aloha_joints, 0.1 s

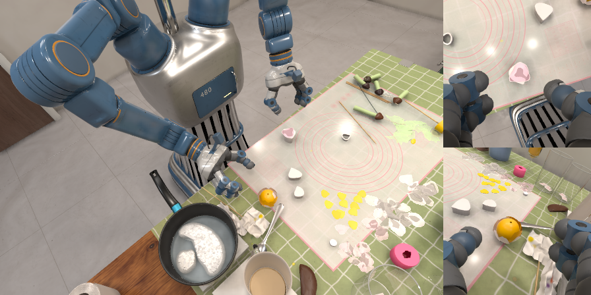R joints 34 62 6 125 141 67 -135, 496 -178 94, 89 32 -32, 41 -88 25, 72, tips 0 -48 116, 15 46 117, -15 46 117. L joints -32 47 -28 132 163 19 -79, 440 72 133, 43 -18 -89, -32 -95 4, 54, tips 0 39 116, 15 -37 117, -15 -37 117. Torso joints 204. Camera 781 -370 681, -53 29 -80, 64 75 -15
[-0.564, 0.812, -0.489, 2.301, 2.843, 0.327, -1.378, 0.47, 0.000, 0.039, 0.116, 0.015, -0.037, 0.117, -0.015, -0.037, 0.117, 0.593, 1.081, 0.106, 2.188, 2.459, 1.177, -2.363, 0.63, 0.000, -0.048, 0.116, 0.015, 0.046, 0.117, -0.015, 0.046, 0.117, 0.204]

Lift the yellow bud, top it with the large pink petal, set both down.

[-0.774, 1.004, -0.608, 2.210, 2.887, 0.239, -1.146, 0.48, 0.000, 0.039, 0.116, 0.015, -0.038, 0.117, -0.015, -0.038, 0.117, 0.578, 1.165, 0.107, 2.106, 2.471, 1.177, -2.370, 0.63, 0.000, -0.048, 0.116, 0.015, 0.047, 0.118, -0.015, 0.047, 0.118, 0.204]
